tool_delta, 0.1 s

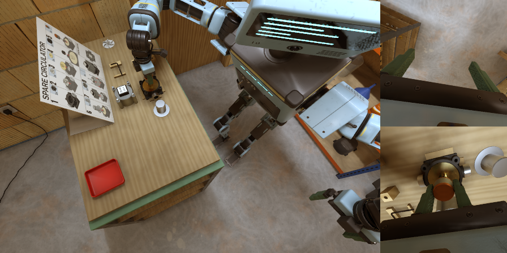R -168 721 567, 1 100 -1, 44 -1 -90, 37. L 420 606 2, 0 100 0, 59 0 -81, 110. Base. Camera 838, 2 91 41, 100 -3 0

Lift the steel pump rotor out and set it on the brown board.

R500499469500500500463 L500500500 B500500500
